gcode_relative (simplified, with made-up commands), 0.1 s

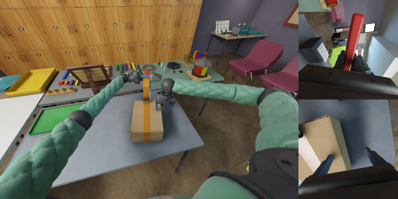R 632 -301 145, 0 2 -100, -29 -96 -2, 99. L 918 -270 238, -30 -95 0, -33 11 94, 23. Base. Camera 142 -31 752, 69 -22 -68, -31 -95 0

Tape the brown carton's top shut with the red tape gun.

T1 G91 G1 X0.0 Y0.0 Z0.0 A0.0 B0.0 C0.0 S99.9
T2 G91 G1 X7.6 Y-2.1 Z-2.7 A0.2 B0.7 C-0.2 S0.2
